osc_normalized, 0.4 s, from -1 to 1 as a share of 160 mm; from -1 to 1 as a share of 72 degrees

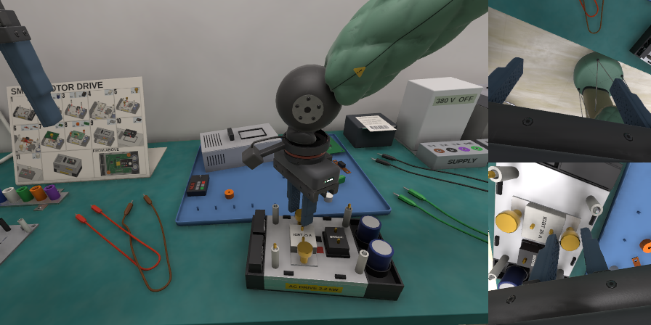R 584 97 937, 0 0 -100, 96 27 0, 29. L 532 447 1182, 0 0 -100, 0 -100 0, 110. Camera 278 228 1251, 84 -10 -53, -16 -98 -7

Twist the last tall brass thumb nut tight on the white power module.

[0.004, -0.011, 0.001, -0.002, 0.001, 0.604, 0.48, 0.005, -0.011, 0.002, 0.000, 0.000, 0.000, -1.00]
